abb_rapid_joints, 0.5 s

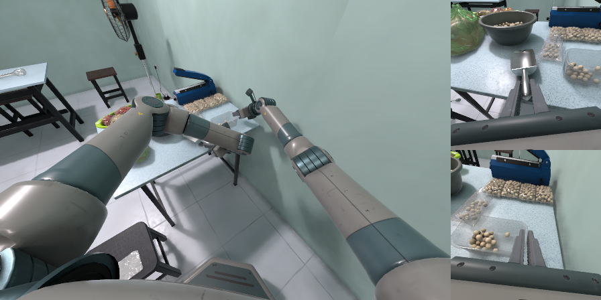R joints 62 -2 -42 42 -125 45 -23, 917 86 63, 57 56 -60, 70 -71 0, 7. L joints 82 13 -114 92 -135 111 148, 682 198 29, 45 71 -54, 87 -48 10, 21. Torso joints 589. Camera 135 14 603, 66 11 -74, 17 -99 0
T_ROB_R: MoveAbsJ [62.4,-2.0,-42.3,41.6,-125.5,45.0,-23.3], vmax, fine, tool0;
T_ROB_R: g_MoveTo 7.5;
T_ROB_L: MoveAbsJ [81.7,13.3,-113.8,91.5,-135.4,110.8,148.4], vmax, fine, tool0;
T_ROB_L: g_MoveTo 21.1;
Set_torso [588.7];

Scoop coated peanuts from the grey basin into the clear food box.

T_ROB_R: MoveAbsJ [62.4,-2.0,-42.4,41.7,-125.6,45.0,-23.2], vmax, fine, tool0;
T_ROB_R: g_MoveTo 7.4;
T_ROB_L: MoveAbsJ [82.7,12.9,-115.3,91.5,-134.1,109.8,149.4], vmax, fine, tool0;
T_ROB_L: g_MoveTo 0.4;
Set_torso [587.5];
